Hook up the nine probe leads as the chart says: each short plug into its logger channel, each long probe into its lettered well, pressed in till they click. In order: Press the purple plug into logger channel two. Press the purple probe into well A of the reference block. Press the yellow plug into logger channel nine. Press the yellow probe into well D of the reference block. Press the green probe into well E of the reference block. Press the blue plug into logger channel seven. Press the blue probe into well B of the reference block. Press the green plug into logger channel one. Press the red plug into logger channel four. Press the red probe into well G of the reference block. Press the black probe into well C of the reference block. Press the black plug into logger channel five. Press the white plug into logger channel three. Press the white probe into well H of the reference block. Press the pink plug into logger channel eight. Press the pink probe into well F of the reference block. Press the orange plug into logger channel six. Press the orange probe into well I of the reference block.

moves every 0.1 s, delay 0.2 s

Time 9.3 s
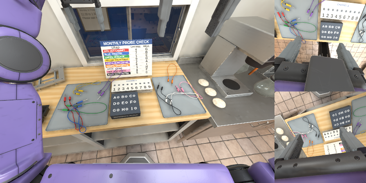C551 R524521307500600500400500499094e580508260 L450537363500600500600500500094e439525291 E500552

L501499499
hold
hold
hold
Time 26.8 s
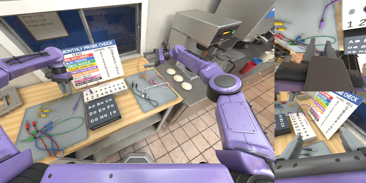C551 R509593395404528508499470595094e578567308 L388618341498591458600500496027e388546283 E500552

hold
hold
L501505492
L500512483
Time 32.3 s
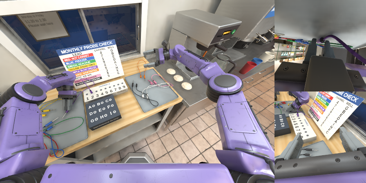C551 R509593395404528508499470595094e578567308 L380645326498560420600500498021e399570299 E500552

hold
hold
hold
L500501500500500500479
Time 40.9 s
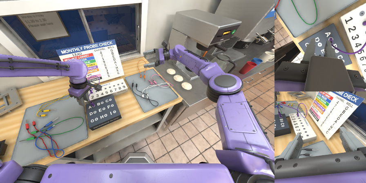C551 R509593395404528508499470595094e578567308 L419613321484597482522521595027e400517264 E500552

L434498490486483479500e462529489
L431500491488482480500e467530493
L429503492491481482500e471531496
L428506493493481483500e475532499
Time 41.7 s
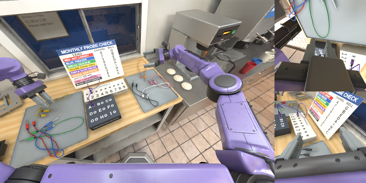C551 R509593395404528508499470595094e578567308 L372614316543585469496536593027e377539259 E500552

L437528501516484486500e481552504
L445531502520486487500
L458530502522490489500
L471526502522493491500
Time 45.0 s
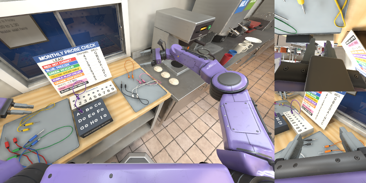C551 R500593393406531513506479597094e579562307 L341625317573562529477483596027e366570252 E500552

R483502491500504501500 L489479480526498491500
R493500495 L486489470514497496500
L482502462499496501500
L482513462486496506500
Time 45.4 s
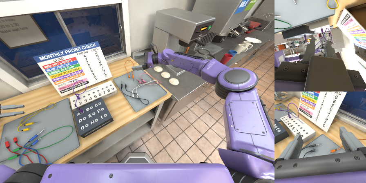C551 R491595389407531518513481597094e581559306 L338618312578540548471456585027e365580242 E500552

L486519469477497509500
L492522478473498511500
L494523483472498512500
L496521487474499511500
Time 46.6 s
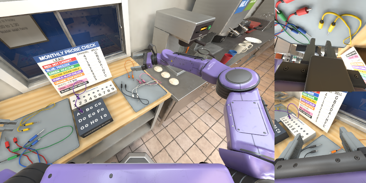C551 R490595388407531519513481597094e581559306 L330631294562576519471500596027e365581237 E500552

L504518499
L505527498499501500500
L503529498
L502526499500500501500
L500521500
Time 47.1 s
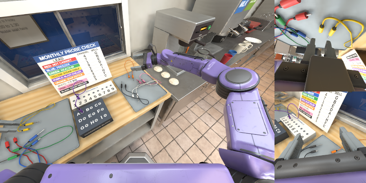C551 R490595388407531519513481597094e581559306 L331640294562576518472500596027e365581237 E500552

L500515500
L499509500
L500504500
hold
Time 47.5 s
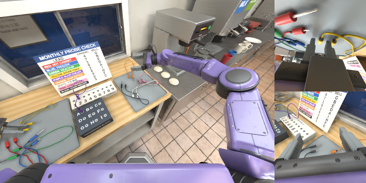C551 R490595388407531519513481597094e581559306 L331646294562577518472500596027e365581239 E500552

hold
hold
hold
L500500500500500500473
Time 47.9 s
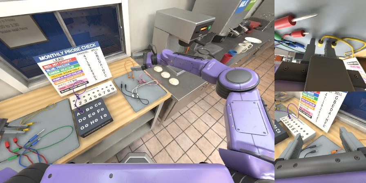C551 R490595388407531519513481597094e581559306 L331646294561577518472500596027e365581239 E500552

hold
hold
hold
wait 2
L500496500
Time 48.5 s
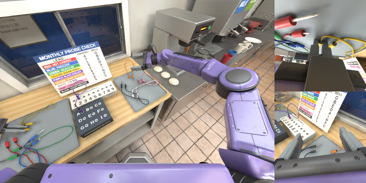C551 R490595388407531519513481597094e581559306 L331646294561577518472500596012e365581239 E500552

L504491501
L520487506500501499500e503519475
L537485512e506525465
L547494515500500500500e507524465
L546505515e507518474
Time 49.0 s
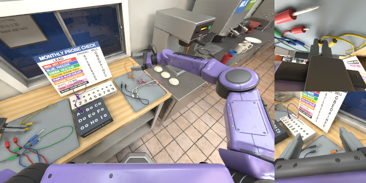C551 R490595388407531519513481597094e581559306 L335643295562577518472500596012e366586232 E500552

L532512510500500500500e504512487
L515511506
L504508501
L500504500500500500510
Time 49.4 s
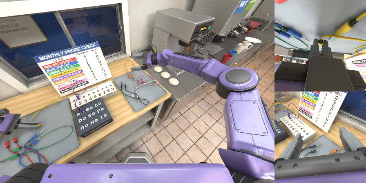C551 R490595388407531519513481597094e581559306 L349644300561577518472500596012e367591225 E500552

L500501500500500500504
hold
L501499500501500497500
L501499500502500493497
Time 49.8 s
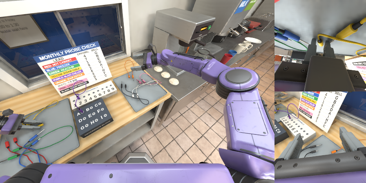C551 R490595388407531519513481597094e581559306 L349646300561577518472500596016e368591226 E500552

L501499500503500488500
L501499500504500485500
L501499500504500486500
L500498500503500489500
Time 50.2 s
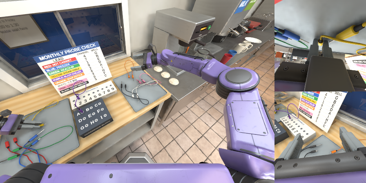C551 R490595388407531519513481597094e581559306 L350646300569570520472500596014e367589229 E500552

L500499500502500494500
L500499500501500498503
hold
hold
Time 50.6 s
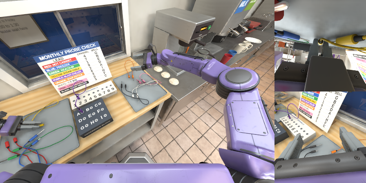C551 R490595388407531519513481597094e581559306 L350645300577560522472500596013e366588233 E500552

hold
L500500500500500500503
L500500500500500500503
hold
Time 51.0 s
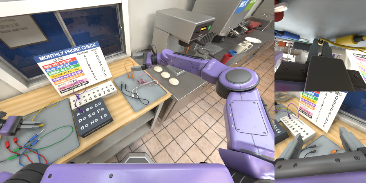C551 R490595388407531519513481597094e581559306 L350645300577560522472500596015e366588233 E500552

hold
hold
L500498500500500500505
hold
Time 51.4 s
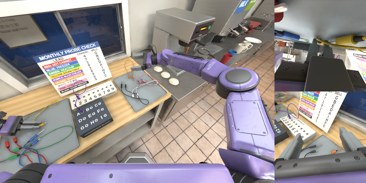C551 R490595388407531519513481597094e581559306 L350645300577560522472500596016e366588233 E500552

L501498500
L503499500
L504501500
L503503501
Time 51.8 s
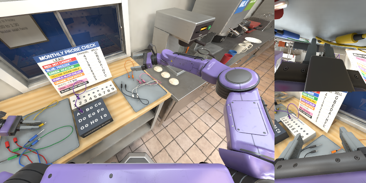C551 R490595388407531519513481597094e581559306 L350645300577560522472500596021e366588232 E500552

L502503501
hold
hold
hold
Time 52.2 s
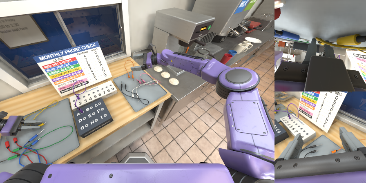C551 R490595388407531519513481597094e581559306 L351645301577560522472500596021e366588232 E500552

L500500499500500500479
hold
hold
hold
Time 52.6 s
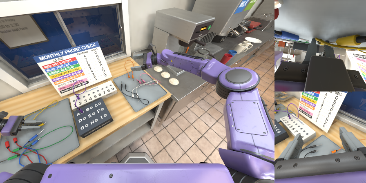C551 R490595388407531519513481597094e581559306 L351646300577560522472500596012e366588232 E500552

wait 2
L500496500
L501489501
L505473505502503503500
L511459511503508507500e502500490
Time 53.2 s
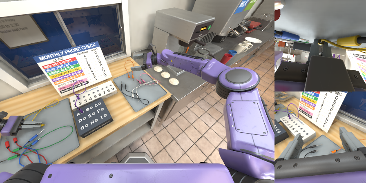C551 R490595388407531519513481597094e581559306 L351645300577560522472500596011e366588231 E500552

L522450519507515514500
L532450527509521519500
L541454534512524522500
L546460538513525522500
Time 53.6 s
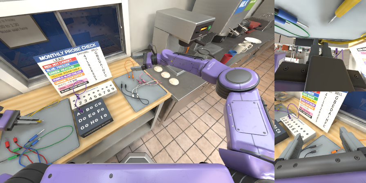C551 R490595388407531519513481597094e581559306 L356631305572568517484492598011e367588229 E500552

L550466540514524521500
L553471540515523520500
L556477540515522519500
L558481541515521518500
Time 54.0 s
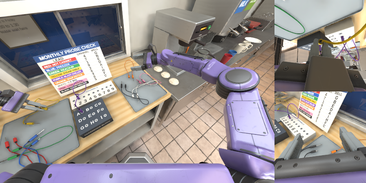C551 R490595388407531519513481597094e581559306 L372617318554583509518477596011e365583234 E500552

L560486541516520518500
L561490542516519519500
L562495541516517519500
L562499541516516519500
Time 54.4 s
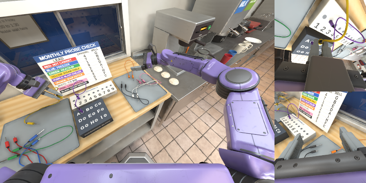C551 R490595388407531519513481597094e581559306 L395610335534593515552469579012e365572245 E500552

L563503541516514519500
L562507541516512520500
L562512540516510521500
L561516540515508522500
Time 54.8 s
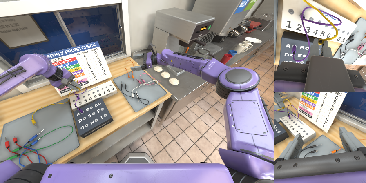C551 R490595388407531519513481597094e581559306 L415610348516595526571471564012e370558261 E500552

L559522539514506524500
L555526539514504524500e562477564
L546530537512501524500
L534530534510499521500
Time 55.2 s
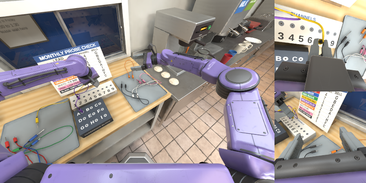C551 R490595388407531519513481597094e581559306 L436616362492591541583483553012e388546283 E500552

L519526527507497516500
L508521520505498510500
L500513513
L496508508
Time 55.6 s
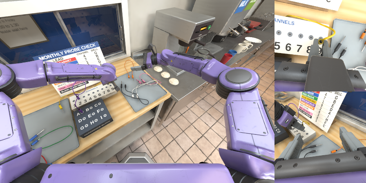C551 R490595388407531519513481597094e581559306 L448627373471582550585499552012e407546297 E500552

hold
hold
hold
hold
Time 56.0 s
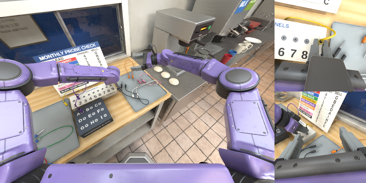C551 R490595388407531519513481597094e581559306 L447629376469580551585500553012e409547299 E500552

L499503498
L497506496
L497508496
L498508498e498506502
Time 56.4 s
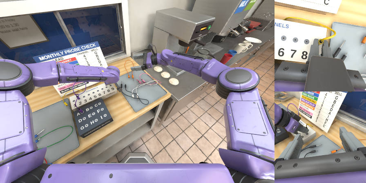C551 R490595388407531519513481597094e581559306 L447630376468580551585500553012e408547299 E500552

L500507500
L500507500
L500505500
hold
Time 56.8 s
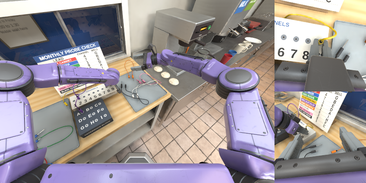C551 R490595388407531519513481597094e581559306 L446633375468580551585500553012e408549299 E500552

hold
hold
L500507500
L500511500
L500513500
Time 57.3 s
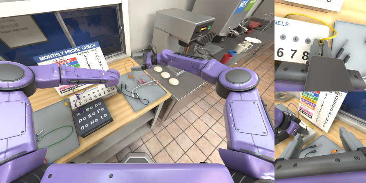C551 R490595388407531519513481597094e581559306 L446633376468580551585500553012e408549300 E500552

L500512500
L500512500
L500512500
hold
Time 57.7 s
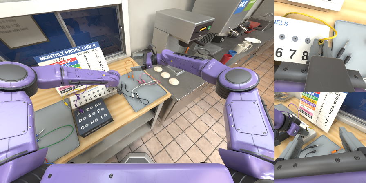C550 R490595388407531519513481597094e581559307 L446635376468579552585499553012e409550301 E500552

hold
L500505500
L500503500498500499510
L500502500498500499509
L500499501
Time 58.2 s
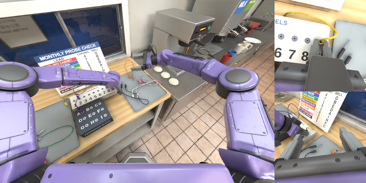C550 R490595388407531519513481597094e581559307 L446636376468579552585500553016e409550301 E500552

hold
L500499500
hold
hold
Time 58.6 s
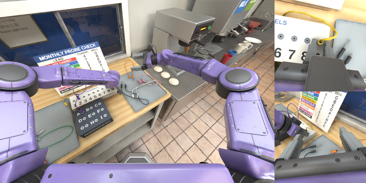C551 R490595388407531519513481597094e581559306 L447636375468580551585500553021e409550300 E500552

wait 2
L502496497
L504491494
L507483489e498491495
L507476485500500500506e496487492
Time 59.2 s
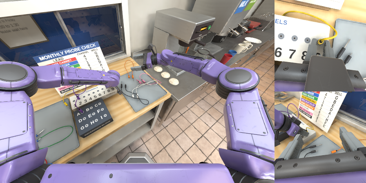C551 R490595388407531519513481597094e581559306 L447635374469580551585500553021e409549299 E500552

L500467480e488482485
L488461477499499499500e476479476
L469463473495497491500e454488463
L453470472491496482500e436504451
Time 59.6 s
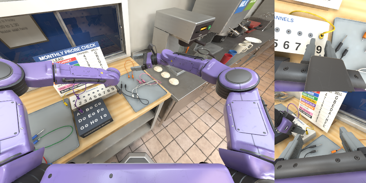C551 R490595388407531518513481597094e581559306 L446622367469581550585499553027e404543294 E500552

L441478472487495476500e430517442
L435483474486494475500e437528441
L433487475485494476500e449533445
L433489477485495478500e461534451
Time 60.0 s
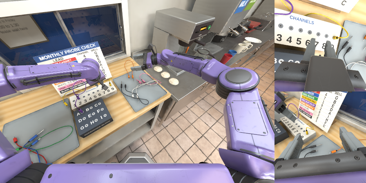C551 R490595388407531518513481597094e581559306 L429615358488591539580486558027e382547276 E500552

L433490479485495480500e473530461
L432493480485495482500e482525470
L429495482484495485500e489518480
L427498484484496487500
